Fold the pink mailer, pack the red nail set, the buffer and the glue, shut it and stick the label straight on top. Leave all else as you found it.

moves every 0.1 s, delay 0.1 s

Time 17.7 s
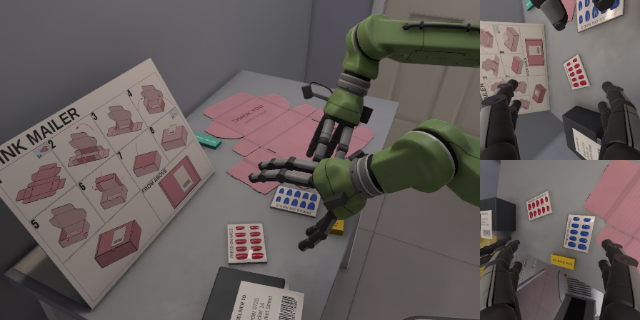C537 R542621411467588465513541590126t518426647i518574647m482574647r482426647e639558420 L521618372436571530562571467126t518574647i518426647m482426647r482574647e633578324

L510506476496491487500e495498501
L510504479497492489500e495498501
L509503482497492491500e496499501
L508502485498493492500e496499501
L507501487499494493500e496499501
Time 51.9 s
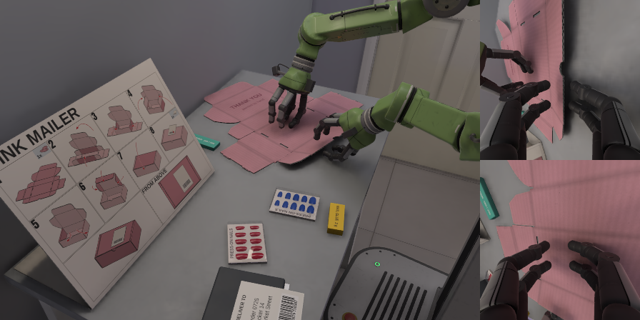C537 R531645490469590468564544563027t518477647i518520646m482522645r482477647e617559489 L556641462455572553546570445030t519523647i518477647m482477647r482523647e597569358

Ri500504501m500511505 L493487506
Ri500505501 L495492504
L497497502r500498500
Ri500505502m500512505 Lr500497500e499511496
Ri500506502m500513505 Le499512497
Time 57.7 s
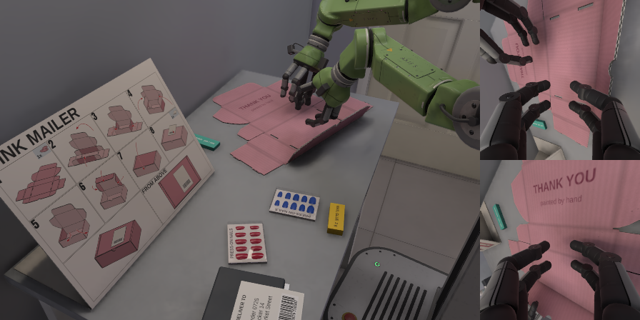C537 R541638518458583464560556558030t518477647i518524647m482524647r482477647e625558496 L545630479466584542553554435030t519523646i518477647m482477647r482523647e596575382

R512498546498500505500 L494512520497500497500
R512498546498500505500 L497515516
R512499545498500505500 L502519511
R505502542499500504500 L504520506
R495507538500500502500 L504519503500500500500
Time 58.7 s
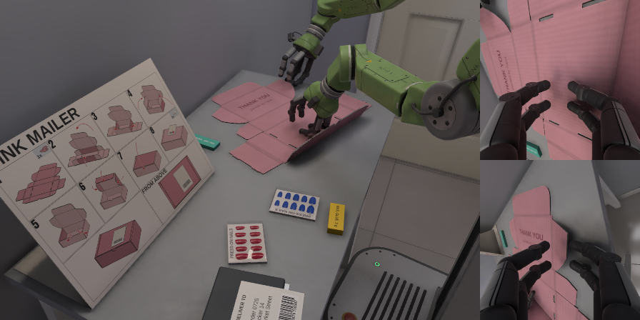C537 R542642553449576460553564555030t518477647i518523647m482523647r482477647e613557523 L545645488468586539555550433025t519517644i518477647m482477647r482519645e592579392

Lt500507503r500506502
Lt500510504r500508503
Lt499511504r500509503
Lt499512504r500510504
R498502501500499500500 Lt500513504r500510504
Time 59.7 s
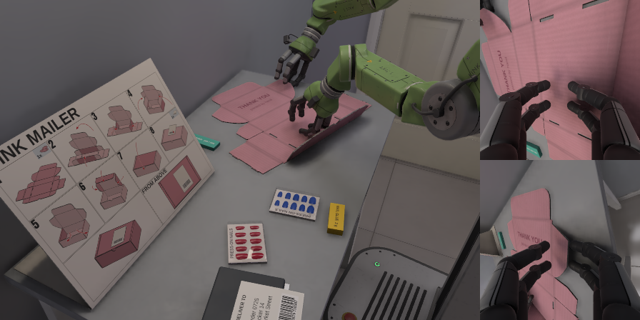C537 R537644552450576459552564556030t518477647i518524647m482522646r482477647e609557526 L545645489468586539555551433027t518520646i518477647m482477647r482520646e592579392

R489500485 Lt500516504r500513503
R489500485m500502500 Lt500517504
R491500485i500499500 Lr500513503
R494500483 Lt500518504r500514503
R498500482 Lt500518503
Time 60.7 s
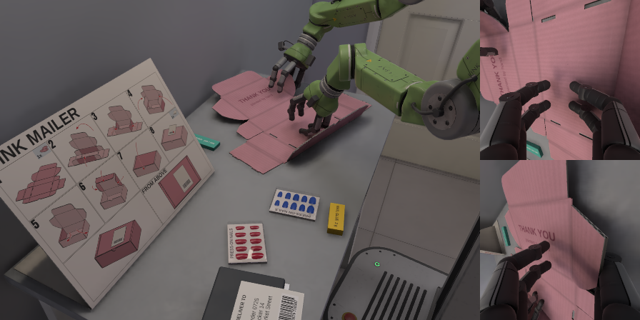C537 R533643535446574459548567557031t518477647i518524647m482525647r482477647e614560513 L545644489468586540555551433029t518522646i518477647m482477647r482523646e592579393

R511493491498497518500m500497500
R511491493498497519500i500499500 Lr500513503
R511490494498494518500i500498500m500495499
R511488495498492517500 Lt500516503
R510488495497491515500m500494499
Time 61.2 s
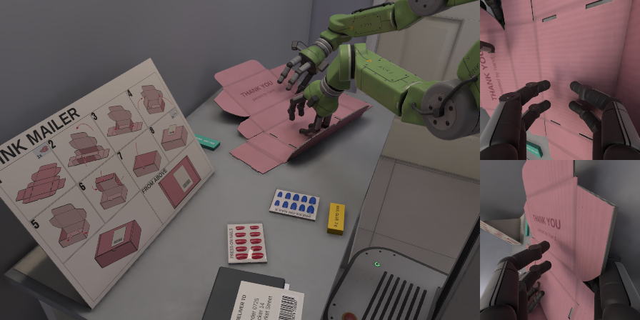C537 R539638532430552451518579558031t518477647i518524647m482527648r482477647e623566510 L545644489468586540555551433030t518523646i518477647m482477647r482523646e592579393

R509489495498491513500m500493498
R506492496499494509500i500498499m500492498 Lr500512503
R503497497499497504500i500499500m500491498 L501512495499500500500t501515504
R501499498499499501500m500490497 Lt501514504
Ri500501500m500489497
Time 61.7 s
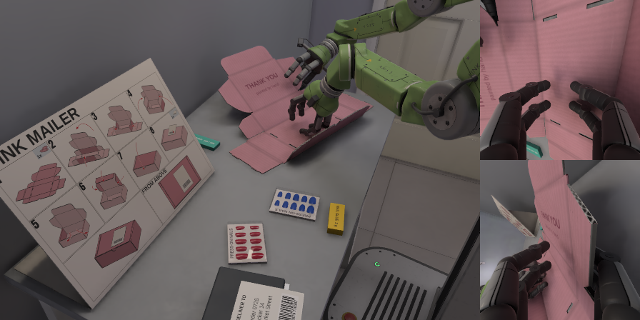C537 R541635530428541444501582558029t518477647i518522647m482527648r482477647e623566513 L545644489469586540555550433030t518523646i518477647m482477647r482523647e592579393

R501500499m500489497
Rm500489497 Lt501513503
hold
Rm500490497
hold
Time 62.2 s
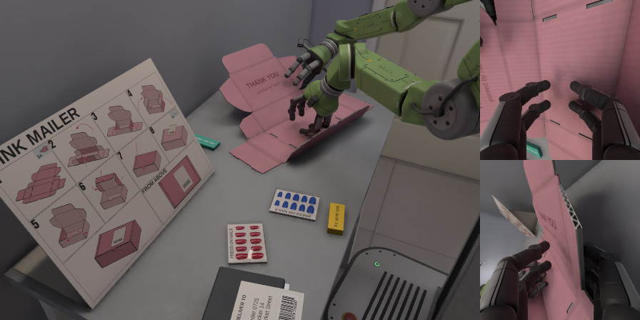C537 R541635530428540444501582557030t518477647i518523647m482523647r482477647e623566513 L545644489469586540555550433030t518523646i518477647m482477647r482523647e592579393

Lt500513503
Lt500512503
R502498498502499502500
R505497495505497505500
R507495493508495509500
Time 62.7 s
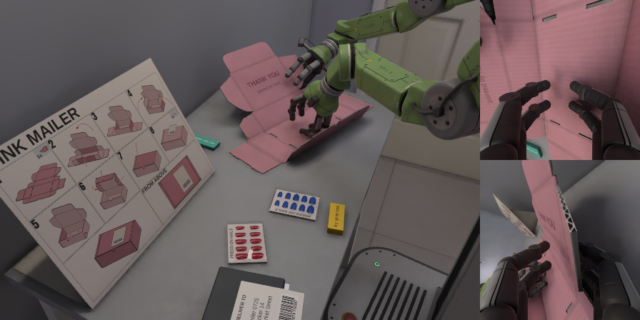C537 R542634529427540444497580560030t518477647i518523647m482522646r482477647e624567511 L545644489469586539555550433029t518522646i518477647m482477647r482523647e592579393

R509494492510493511500 Lt501511503
R510494491511493512500m500492498
R510495491512493512500
R510495491512493512500m500493498 Lr500513502
R511495491511492512500
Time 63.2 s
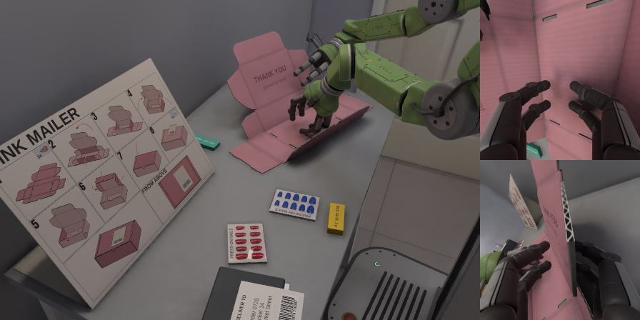C537 R546630525426536443473561574030t518477647i518523647m482522646r482477647e629569505 L545644489469586540555550433029t518522646i518477647m482477647r482523647e592579393

R511496491511492512500
R512498490511493512500 Lt500511503
R513499489511493513500m500494498
R513499489511493513500 Lt500510503
R513500489510493512500m500494499
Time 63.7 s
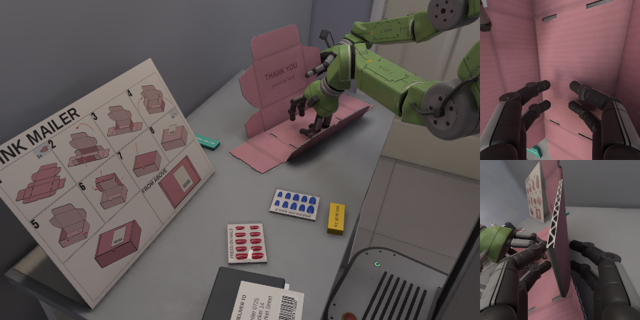C537 R552628520425530441451535580030t518477647i518523647m482522646r482477647e634572500 L545644489469586540555550433029t518522646i518477647m482477647r482522646e592579393

R513500489510492512500m500495499
R513503490511492512500
R513507490511492512500 Lr500514503
R515511489510491512500
R516513489510491511500
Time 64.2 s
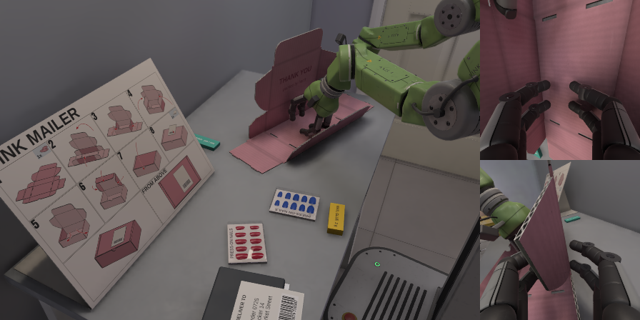C537 R559630514428526436435505576030t518477647i518523647m482523647r482477647e636574497 L545644489469586540555550433029t518522646i518477647m482477647r482522646e592579393

R512512491509494508500
R508508493506497505500
R504506496503498502500m500494498
R500505499501499500500 Lr500515503
R494507504502501500500m500491497
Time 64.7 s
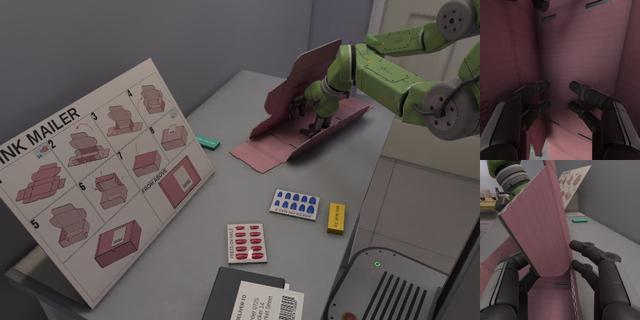C537 R562633512429526435431490571030t518477647i518523647m482525647r482477647e637576496 L545644489469586540554551433029t518521646i518477647m482477647r482522646e592579392

R488511508505502500500
R487515508506503500500m500493498
R490519506505503499500 Lr500516503
R494520503m500496499
R497517501501501499500
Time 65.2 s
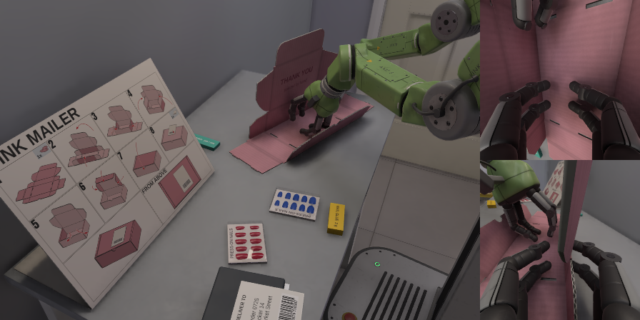C537 R557641515426530440434483573031t518477647i518524647m482520645r482477647e635578499 L545644489469586540555550433029t518522646i518477647m482477647r482522646e592579393

R500514500i500498500m500498500
R500512499m500499500
R500511499m500500501
Ri500495499
Rm500501501 Lr500517503
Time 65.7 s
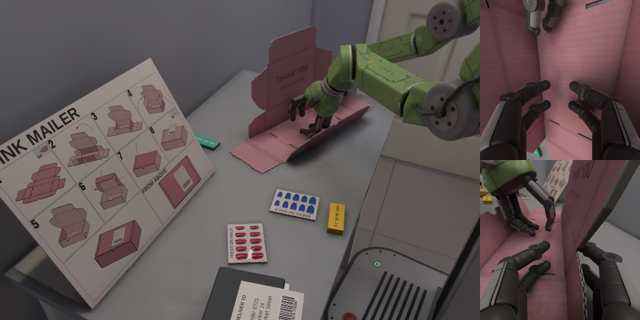C537 R557643516425529440434484574033t518477647i518526647m482520646r482477646e633578501 L545644488468586540554551434028t518521646i518477647m482477647r482522647e592579393

Rm500501500
Ri500494498m500502500
Ri500493498m500502500 L500506498
L500497500498500499500
Ri500493498m500501500 L495490497496500496500
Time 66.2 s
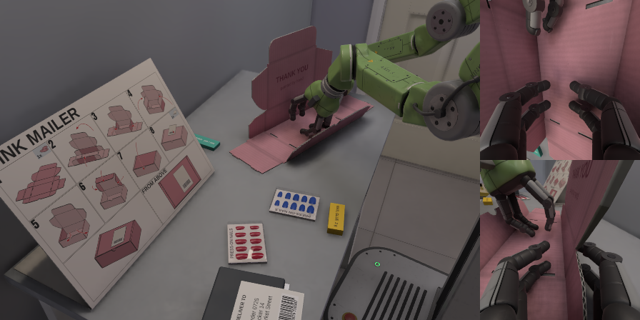C537 R557643516426529440434485574032t518477647i518525647m482522646r482476646e633578501 L545643488469586539555550433033t518526648i518477647m482477647r482527648e592579393

Rr500501501 L486486491494499492500r500512501
Ri500493498 L477488484492498488500t500496499r500498499
Ri500492498r500502501 L471492479490498485500t500492498r500488498
L468495476489499484500r500486498
L467496475489499484500t500496499r500490498
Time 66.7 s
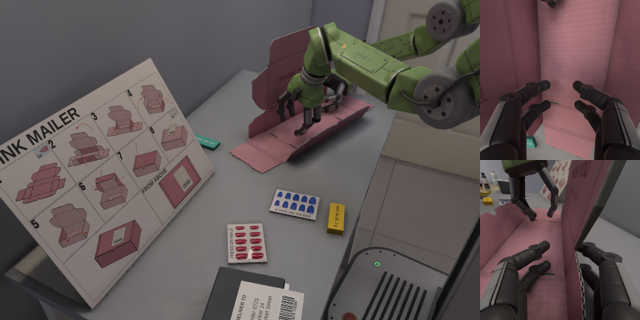C537 R557643516426529440434485574031t518477647i518524647m482523646r482476646e633578501 L534638478488596525565526428032t518525647i518477647m482477647r482528648e587576402

L470497477493499484500
Ri500492498 L474497480499500484500
L477498482504501484500
L479500483507501484500
L481501485508501484500
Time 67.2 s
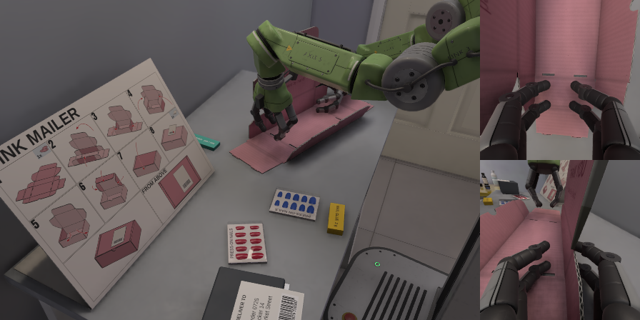C537 R557643516426530440434485574030t518477647i518523647m482523646r482476647e633578501 L522637467518595525568506427031t518524647i518477647m482477647r482524647e574573409

Rr500503501 L482501485509501484500
L483502486510500484500
L486505486511499485500
L489507486512498487500
Ri500494499 L491508487512497487500
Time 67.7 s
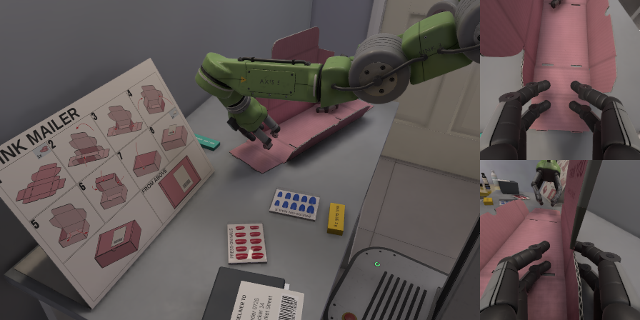C537 R557643516426530440434485574029t518477647i518523646m482523646r482476647e633578501 L514638459544579543570501428031t518524647i518477647m482477647r482524647e558570409

L493510489512497487500
Rr500503500 L494511491513498487500
L496510494512499489500
Ri500494498 L498508496508500492500
Re503506495 L499506499504500495500
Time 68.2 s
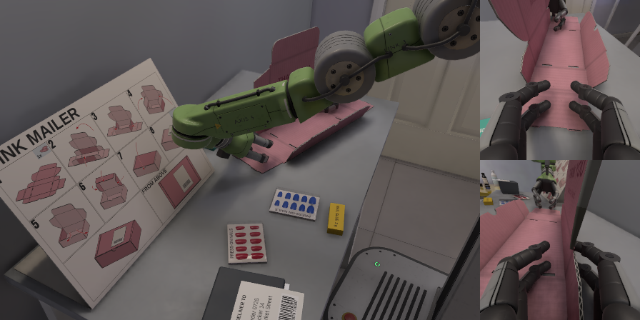C537 R557643516426530440434485574029t518477647i518523647m482523646r482476647e633578501 L512642454557556560572500430031t518524647i518477647m482477647r482524647e541567407

hold
L500501502500500500500
hold
hold
hold
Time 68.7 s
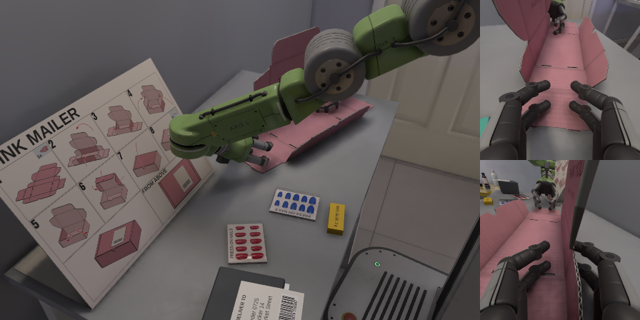C537 R557643516426530440434485574029t518477647i518522647m482523646r482476646e633579501 L512642454558554561572500431031t518524647i518477647m482477647r482524647e540567407

Ri500495498
Rr500504500 L500500502
hold
Ri500495499
Rr500504501
Ri500495499
Li500499500m500499500r500501500
Lt500514503i500486503m500486503r500514503
Lt500540501i500458501m500458501r500541501
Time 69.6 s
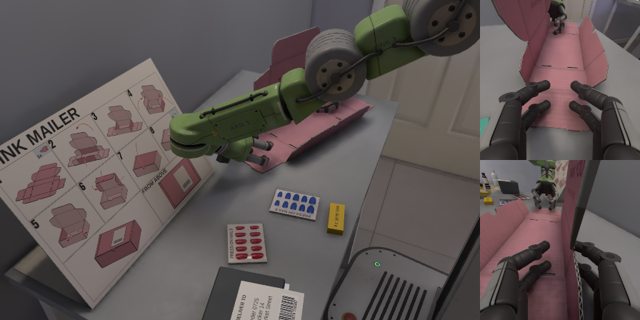C537 R557643516426530440434485574030t518477647i518523647m482523646r482477647e633579501 L513642454558554560572500430036t518526648i518474648m482474648r482526647e540567407

Lt500563489i500440492m500440492r500562491
Lt500558480i500436479m500436479r500561481
Lt500537481i500457479m500457479r500543479
Lt500518487r500522486
Li500492494m500492494
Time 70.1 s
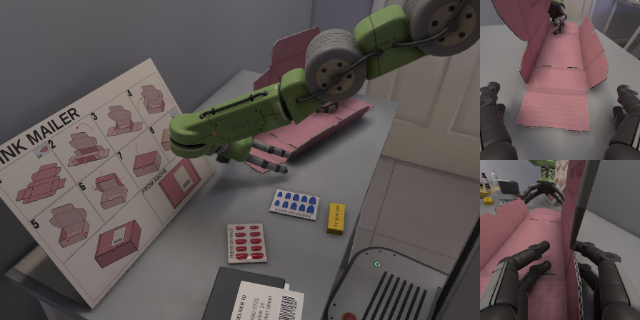C537 R557643516426530440434485574030t518477647i518523647m482523646r482477647e633578501 L513642454558554560572500430126t518594634i518401631m482401631r482599631e540567407

hold
Rr500503500
L500501502
L504502505
L510503509
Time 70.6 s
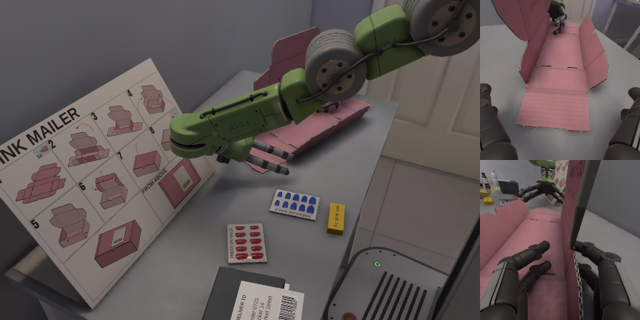C537 R557643516426530440434485574030t518477647i518523647m482523646r482477647e633579501 L513643455558554560572500431126t518601627i518398629m482398629r482602629e541567407

L516504513501500499500
L519505516
Ri500495499 L519503518499500500500
L517501519497500502500
L512499520497500503500
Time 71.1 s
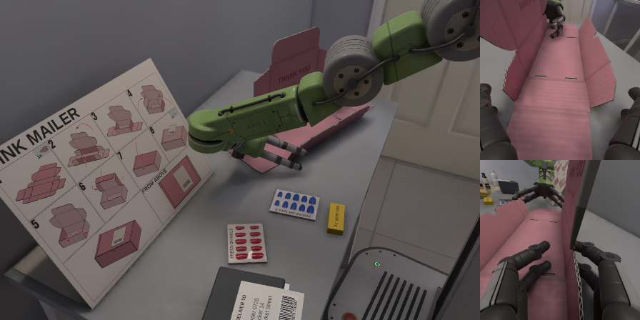C537 R557643516426530440434485574030t518477647i518523647m482523646r482477647e633579501 L523644462558556560572500430126t518601627i518398629m482398629r482602629e551571409

L506498520496500504500
L501499514497500503500
hold
hold
hold
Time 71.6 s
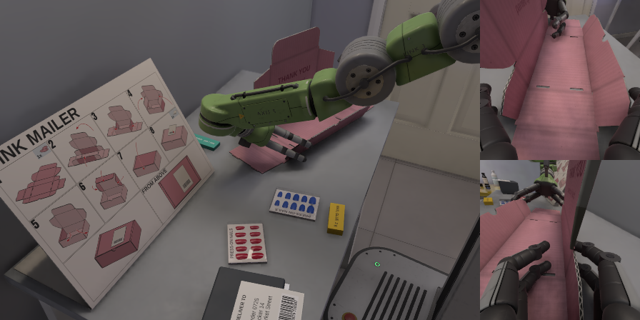C537 R557643516426530440434485574030t518477647i518523647m482523646r482477647e633579501 L525643468556560557572500430126t518601627i518398629m482398629r482603628e555571411

L500501502i500508507m500508507r500500501
Li500512509m500512509
Li500513509m500513509r500500501
Li500514509m500514509r500498502
Li500514508m500514508r500492507
Li500514507m500514507
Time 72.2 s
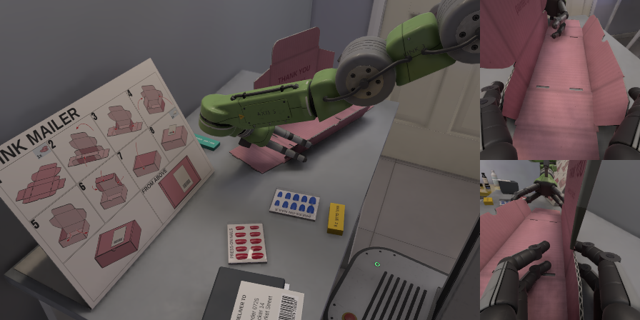C537 R557643516426530440434485574030t518477647i518523647m482523646r482477647e633579501 L525643468556560557571500430126t518601627i518413640m482413640r482604628e555571411

Li500511505m500515507
Li500512505m500515506r500497502
Ri500496498 Li500513505m500512504r500498502
Li500512504m500510503r500497502
Li500507502m500506501r500497502
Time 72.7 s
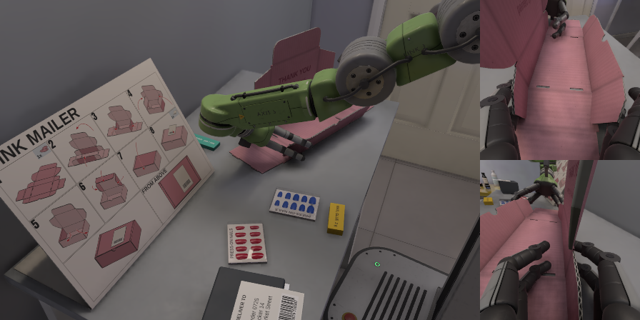C537 R557643516426530440434485574029t518477647i518522646m482523646r482477646e633579501 L525643468556560558572500430126t518601627i518430647m482433648r482594636e555571411

Ri500497499 Lm500503500r501495504
hold
Lm500501499r500495503
Ri500498500 Lr500497502
Li500505502m500500499r500502499
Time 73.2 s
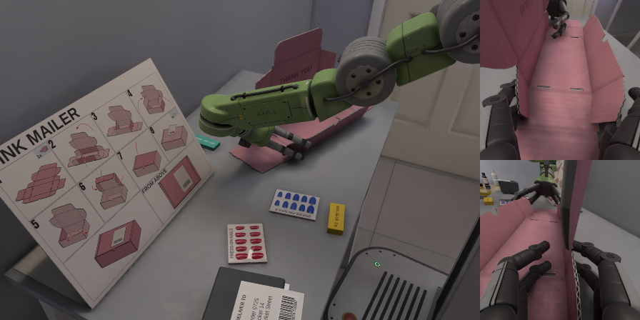C537 R557643516426530440434485574029t518477647i518522646m482523646r482477646e633579501 L525643468556560558572500430126t518601627i518431648m482435648r482587641e555571411

Li500506502m500502499r501506496
Ri500498500 Lr501505496
Ri500499500 Li500505501r501500500
Lr501497502
hold
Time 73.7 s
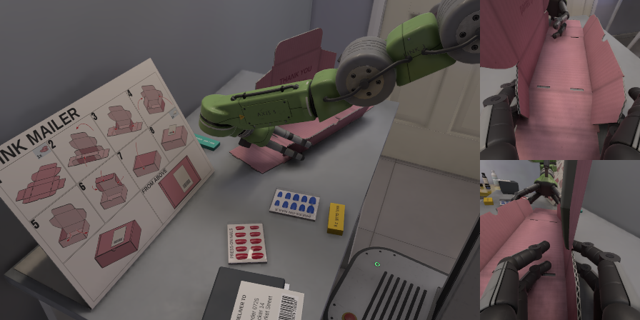C537 R557643516426530440434485574029t518477647i518522646m482523646r482477646e633579501 L525643468555560558572501431126t518601627i518432648m482435646r482591638e555571411

hold
Ri500499500
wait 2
Ri500499500 Lm500511501r500496502
Rr500502501
Ri500499500
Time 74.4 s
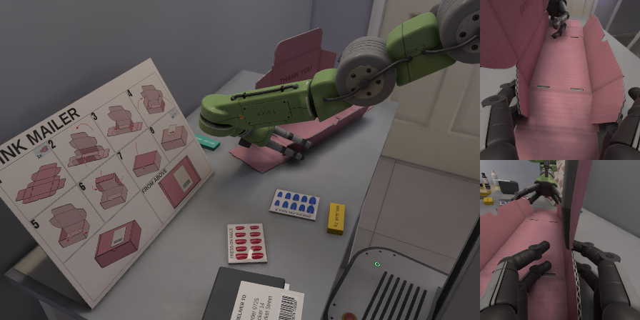C537 R557643516426530440434485574029t518477647i518522647m482523646r482477646e633579501 L525643468556560558572500430126t518601627i518432648m482439647r482588641e555571411

Ri500500499 Li500505501m500504501r501499500
Li500505502m500501501r502500500
Lr502500500
Ri500499500 Lr502500500
hold
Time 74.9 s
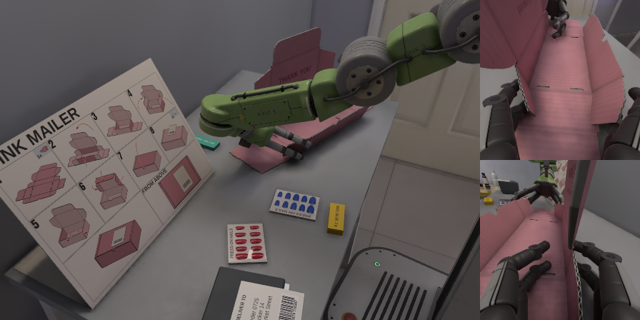C537 R557643516426530440434485574031t518477647i518524646m482523646r482478647e633579501 L525643468555560558572501430126t518601627i518433649m482442648r482586641e555571411

hold
L501501505499501500500
Rr500501501 L504501508498501501500
L506501510497502502500
Ri500498500 L507501511497502502500
L506504510498502502500m500501500
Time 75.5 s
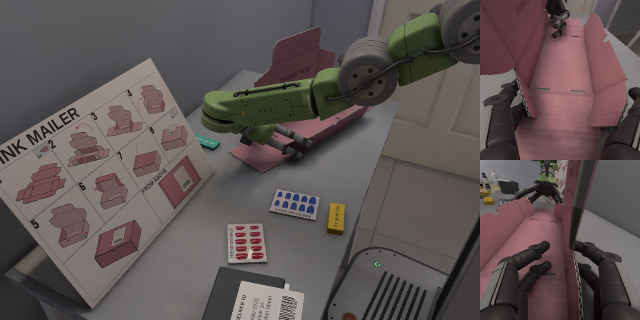C537 R557643516426530440434485573030t518477647i518524647m482523646r482477647e633579501 L526643470555563555571500430126t518601627i518431648m482442648r482587641e557572412

L505508507i500507502
L504510504499501500500
L503510503i500506502m500504501
L503509502
Rr500500501 Lm500502501
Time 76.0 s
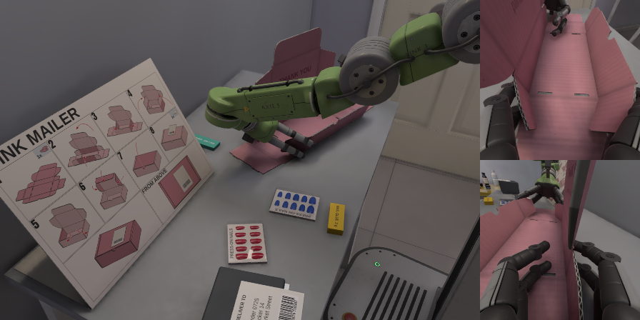C537 R557643516426530440434485574030t518477647i518523647m482523646r482478647e633578501 L527645472554564555570502429126t519601627i518433649m482441647r482587641e557572412

hold
hold
Rr500499501 L504505502
L505502502
L505499502
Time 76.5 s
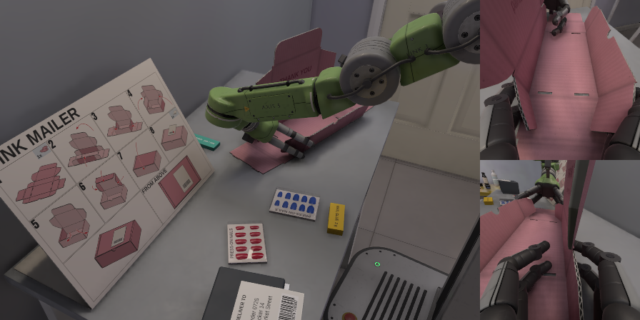C537 R557643516426530440434485574030t518477647i518523647m482523646r482478647e633579501 L527645472554565554570502429126t519601627i518432649m482440647r482587641e558572412

L504496503
Ri500500499r500500501 L503497503500500499500
Ri500501500 Lm500504501
Li500504501e503503499
hold
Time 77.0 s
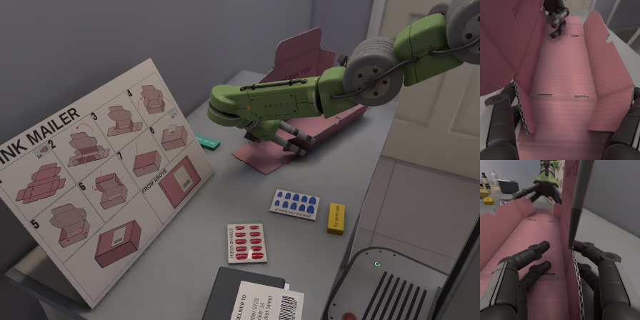C537 R557643516426530440434485574030t518477647i518523646m482523646r482477646e633579501 L528643472554564554571500429126t519601627i518433649m482439647r482586641e559572412

Lr500499501
Lt500495506
Lt500485513r500498501
Lt500485513
Lt500483512r500498501
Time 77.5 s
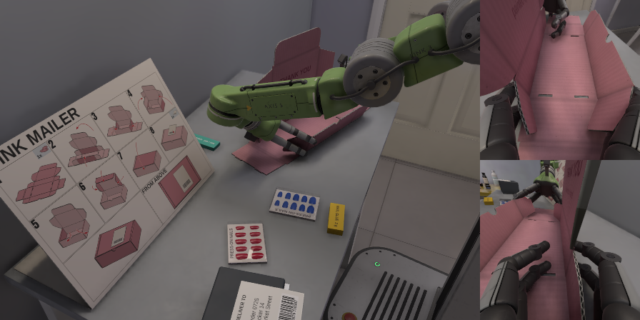C537 R557643516426530440434485573030t518477647i518523647m482523646r482477646e633578501 L528643472554564554570500429126t519595634i518433649m482440647r482585642e559572412

L501500502500500500500t500482511
Lt500480510
Lt500485507
L500501503t500495502
hold
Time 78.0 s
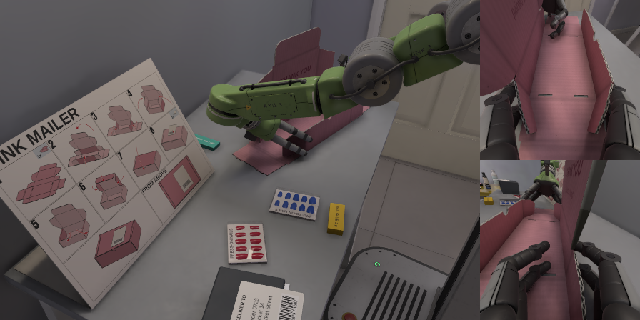C537 R557643516426530440434485573030t518477647i518524647m482523646r482477646e633578501 L528643471555564554570500429126t519577646i518433649m482439647r482584642e559572412

Rr500500502
hold
Ri500499500
hold
Lt500511493m500506500r500495502
Lt500516489m500508500r500496501
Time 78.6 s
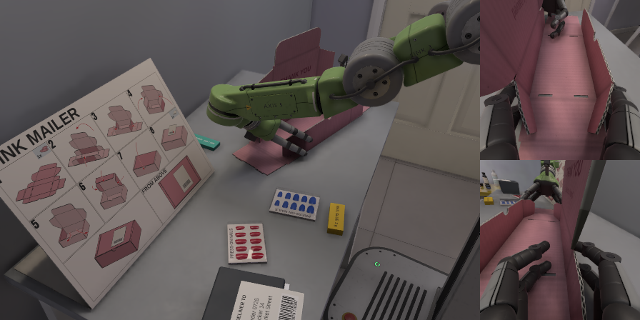C537 R557643516426530440434485573030t518477647i518524647m482523646r482477647e633578501 L528643472555564554570500429126t518580644i518433649m482440647r482583643e559572412

Lt500517488r500491504
Lt500505496r500487505
Rr500500501 Lt500496503i500504501r500485505
Lt500492506r500485505
Ri500498499 Lt500494505r500485505
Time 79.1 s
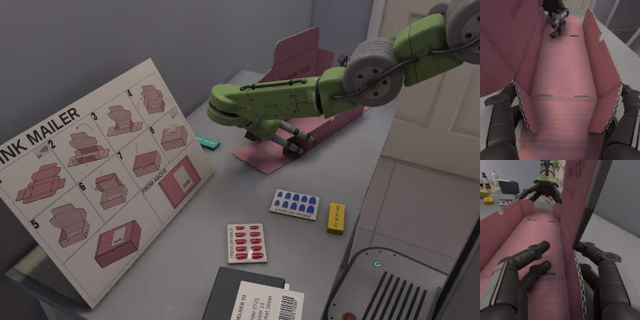C537 R557643516426530440434485573031t518477647i518524647m482523646r482477647e633578501 L528643472554564554571500429126t518590638i518433649m482441647r482573647e559572412

Li500504501r500485505
hold
hold
hold
hold
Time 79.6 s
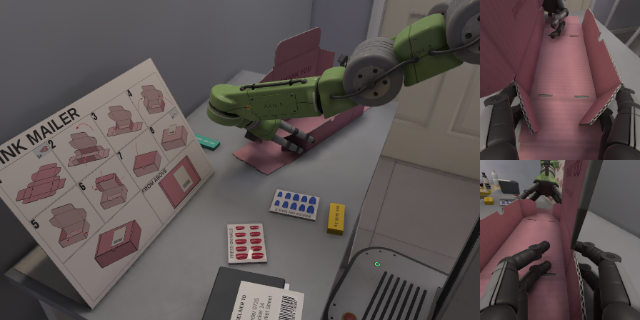C537 R557643516426530440434485573030t518477647i518523646m482523646r482477647e633578501 L528643472555564554570500429126t518587640i518433649m482441646r482570648e559572412

Rr500499501
hold
Lr500502498
Lt500497502r500499499
Lt500494504
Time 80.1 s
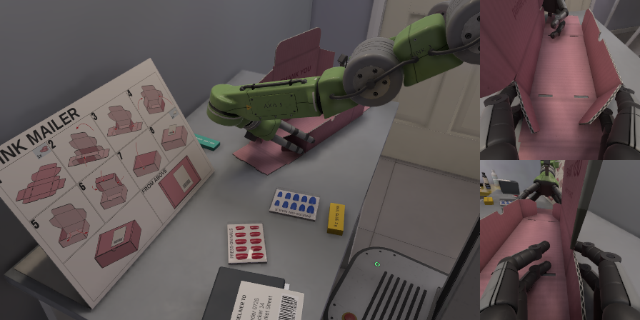C537 R557643516426530440434485573030t518477647i518523646m482523646r482477646e633578501 L528643472555564554570500429126t518587640i518433649m482441646r482572647e559572412

Lt500490506i500503501r500495501
Ri500499500 Lt500490506r500496501
Lt500493504r500498500
Lt500499500
hold
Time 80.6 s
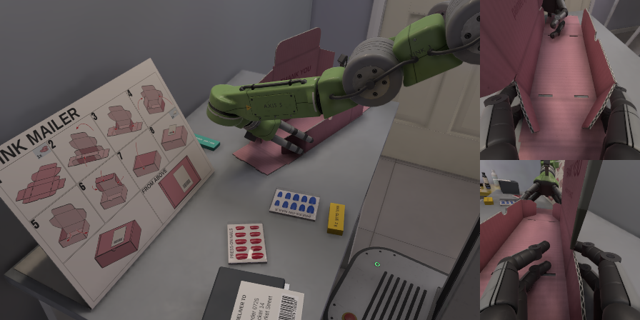C537 R557643516426530440434485573030t518477647i518523646m482523646r482477646e633578501 L528643472555564554570500429126t518581644i518433649m482441646r482571646e559572412

Rr500500502 Lt500508495
Lt500514491r500498500
Lt500514490
Lt500506495i500503501
Lt500495503m500505501
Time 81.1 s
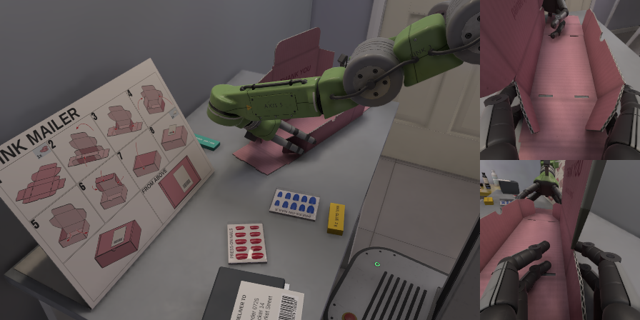C537 R557643516426530440434485573030t518477647i518523647m482523646r482477647e633578501 L528643472554564554570500429126t518596634i518433649m482441646r482574645e559572412

Lt500491506i500502501r500496501
hold
Ri500498500 Lt500494504
Lt500492505r500499500
Lt500490506r500500499
